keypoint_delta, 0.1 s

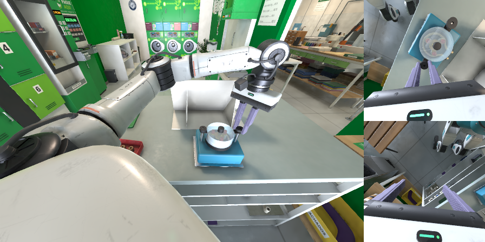R 465 187 -114, 0 100 0, -67 0 74, 128. L 228 320 352, 0 100 0, -62 0 78, 25. Base. Head 48 39. Camera 1325, 0 63 78, 100 0 0

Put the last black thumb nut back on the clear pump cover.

R500500500 L500500501519500499480500501 B500500500
